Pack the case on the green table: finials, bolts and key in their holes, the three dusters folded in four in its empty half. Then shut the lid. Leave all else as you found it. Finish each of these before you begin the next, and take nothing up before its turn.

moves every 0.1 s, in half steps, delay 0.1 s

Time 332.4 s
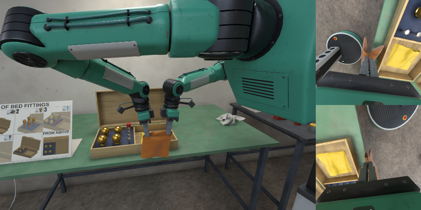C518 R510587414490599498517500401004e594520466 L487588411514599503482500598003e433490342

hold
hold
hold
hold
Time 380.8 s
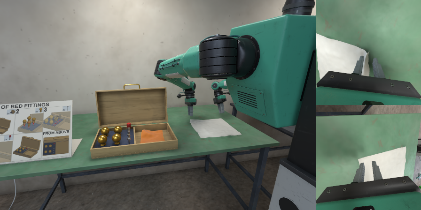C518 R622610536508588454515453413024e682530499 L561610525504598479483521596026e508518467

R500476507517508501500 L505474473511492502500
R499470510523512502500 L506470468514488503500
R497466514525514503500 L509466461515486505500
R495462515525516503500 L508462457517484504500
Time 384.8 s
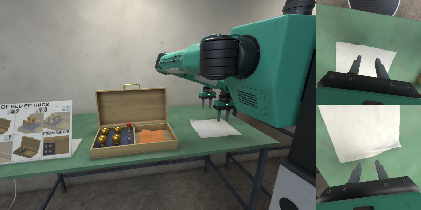C518 R589598529500600500401500488041e676523501 L596600469500600500401500488040e511511468

L504538502
L503548501500502500500
L504552502
L504554500
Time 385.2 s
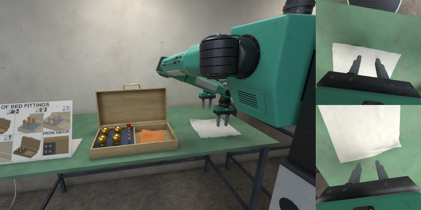C518 R589598529500600500401500488041e676523501 L597609470500600500401500489040e513517468

L503554501
L500550500e511530498
L500544500
L502534499
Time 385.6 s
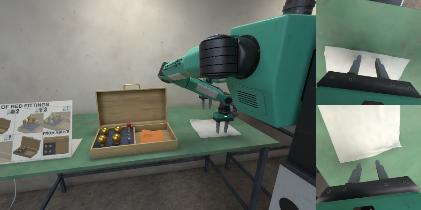C518 R589598529500600500401500488041e676523501 L598620470500600500401500489040e515523468

R499498498 L501524497
L499512498
hold
hold
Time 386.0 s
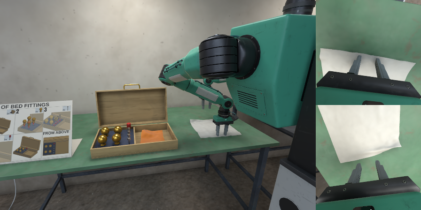C518 R589598529500600500401500488041e676523501 L598623470500600500401500489040e516526468

hold
L497504499500500500490
L499504498500500500490
L499504498501500502490
L498504497501500502490
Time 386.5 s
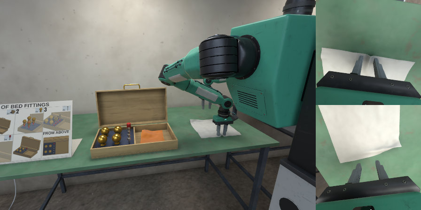C518 R589598529500600500401500488041e676523501 L598623470500600500401500489022e516526468

L498504497500500500490
L498504497500500500490
L498504497500500500494
L498504497500500500494
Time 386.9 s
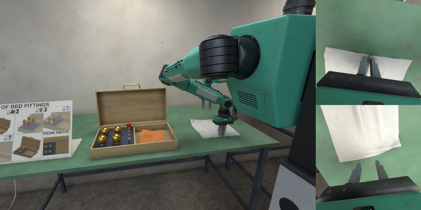C518 R589598529500600500401500488041e676523501 L598623470500600500401500489004e516526468

L499504498
hold
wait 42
R501502494 L498502497
R502506492 L500500496
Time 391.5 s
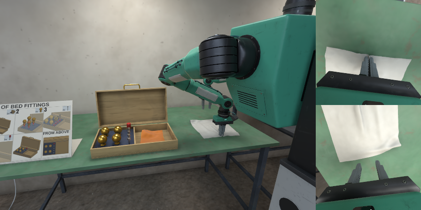C518 R589598529500600500401500488041e676523501 L598623470500600500401500489002e515526468

R502512489 L500496493
R503514486501502502500 L501494487
R504518483 L501494483
R503520482 L502496477
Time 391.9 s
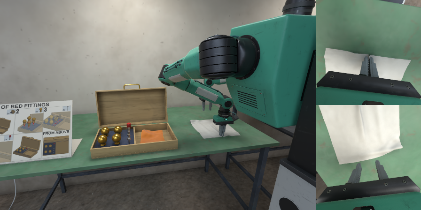C518 R590601527500600500401500489041e678525500 L598622468500600500401500489002e515526468

R502520480 L501498476
R504518481 L502498477
R505518482 L502498477e506500501
R504516483 L503500479e506500501
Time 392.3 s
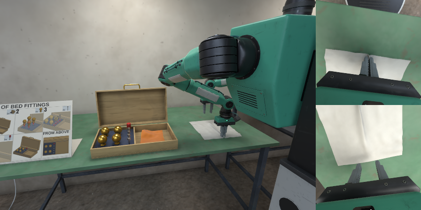C518 R590606523500600500401500489041e679527500 L599622464500600500401500489002e516526468

R501512487 L501500483
R501508490 L500498488
R500504493 L500498493
hold
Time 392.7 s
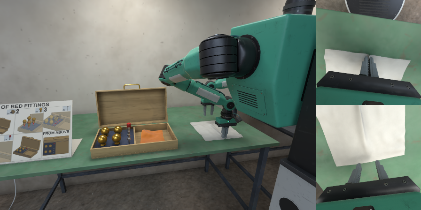C518 R591608521500600500401500489041e679529499 L599622462500600500401500489002e516526468

hold
hold
R499506498
R499514498
R499524498
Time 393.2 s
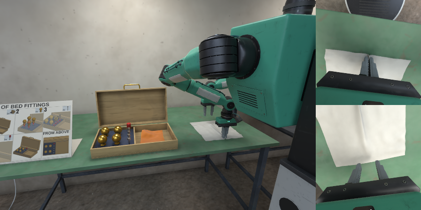C518 R591609521500600500401500489041e679529499 L599622462500600500401500489002e516526468

R499530498500498500500
R499536498
R497538499e486514497
R499538498
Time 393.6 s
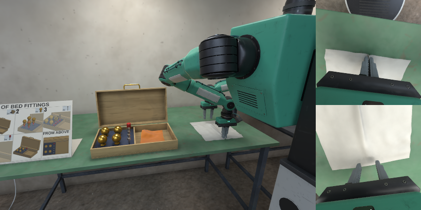C518 R590617521500600500401499488041e677533498 L599622462500600500401500489002e516526468

R499532498
R501526497
R499518498
hold
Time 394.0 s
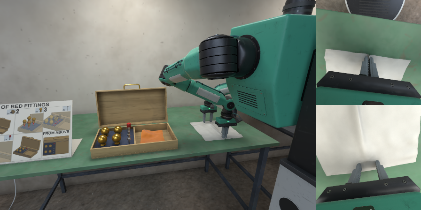C518 R590622522499600500401499488041e676536498 L599622462500600500401500489002e516526468

hold
hold
R501506497502500499490
R501506497502500499490
R501506497499500498490
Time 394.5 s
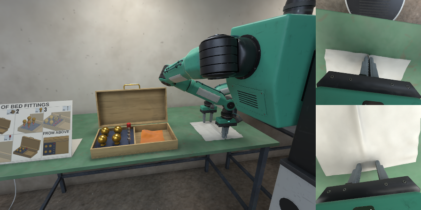C518 R590622521499600501401499488031e676536497 L599622462500600500401500489002e516526468

R502506499499500498490
R503506498499500498490
R503506498500500500490
R503506498500500500491
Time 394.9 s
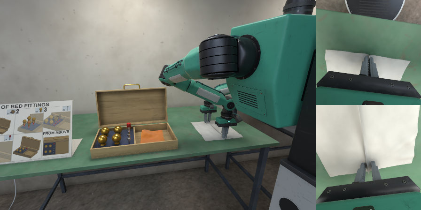C518 R590622522499600500401499488012e676536497 L599622462500600500401500489002e516526468

R502506496502500499494
hold
R501506497499500498500
hold
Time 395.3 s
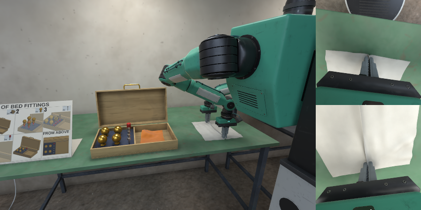C518 R590622522499600501401499488003e676536498 L599622462500600500401500489002e516526468

hold
hold
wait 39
R501498497 L499490498
R501488497 L501482497
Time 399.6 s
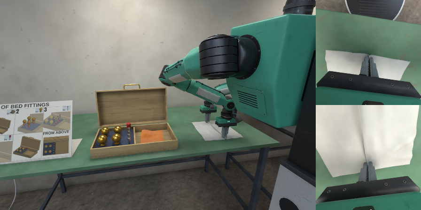C518 R590622522500600500401500488003e675536498 L599621462500600500401500489002e516526468

R501474497500498500500 L502470499
R501460497 L503462498500498500500
R501450497 L503456498
R499446498 L505452497501498502500e500466507
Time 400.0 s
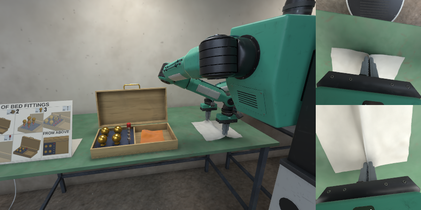C518 R590615522500600500401500487003e677532498 L599614462500600500401500488002e515522468

R499446498500498500500 L503450498501498502500
R499446498e501470509 L505448497500498500500
R500446500 L503450498
R500446500 L505450497500498500500
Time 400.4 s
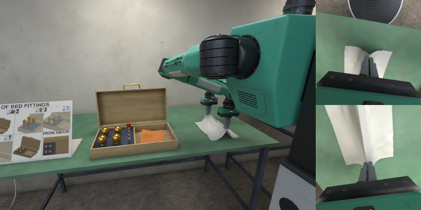C518 R590604522499600500401500486003e679526500 L600604462500600500401500487002e515515469

R502446499499498498500 L506450498
R504446500 L508450497500498500500
R507448500500498500500 L512450497500496500500e505470504
R510450501 L518450498e513470506
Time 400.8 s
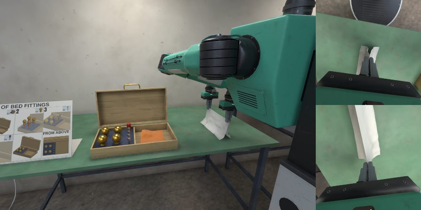C518 R591594522500600500401500485003e681521501 L602594462500600500401500485002e515509470

R518454503502498499500 L526454500500498500500e519476507
R528460503 L533462500e524482508
R536470505500498500500 L542472502500498500500
R542480507500498500500 L545482504
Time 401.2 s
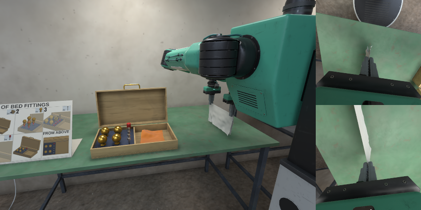C518 R597586523500600500401500484003e687517500 L609586463500600501401500484002e521505472

R542494507 L545494504
R540502508e529494493 L541502505
R531506504 L532506501
R523504502 L523504499
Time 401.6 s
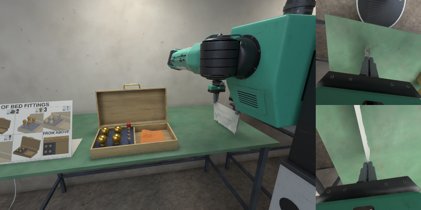C518 R605585525500600500401500483003e694515499 L617586464499600501401499483002e529506473

R512502500
hold
L498500497
hold
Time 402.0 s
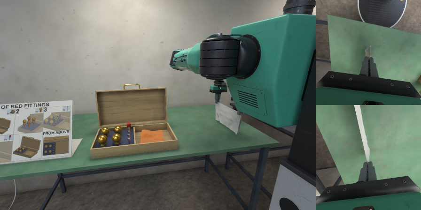C518 R606586525500600500401500483003e695516499 L619586464500600501401500483002e530507474

hold
hold
hold
hold
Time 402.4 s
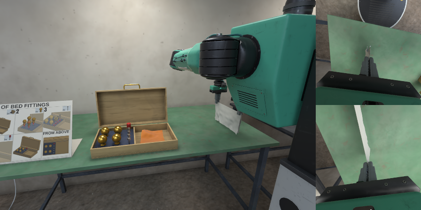C518 R606586525500600500401500483003e695516498 L619586464500600501401500483002e530507474

hold
hold
L498500497
R497504499 L498506497499500498500
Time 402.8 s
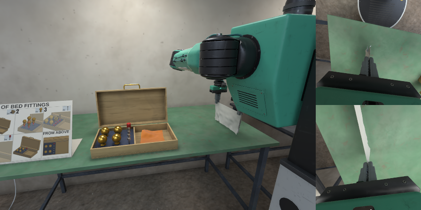C518 R606586525500600500401500483003e695516499 L619586464500600501401500483002e530507474

R494512499501500497500 L495514496500500496500
R490522499500500493500 L490522495500500493500
R486528497502500492500 L485528495500498493500
R482532497504500491500 L480534494501498490500
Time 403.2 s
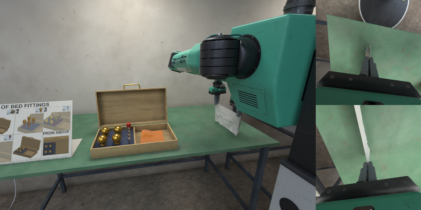C518 R605590525504600500402504483003e691518499 L617591464503600501402503483002e527510473

R478534495504500488500 L479534492501500487500
R473532495503500486500 L471534492501500487500e451522486
R471530495504500488500 L469532491501500487500
R470528493504500488500 L469530491503500486500
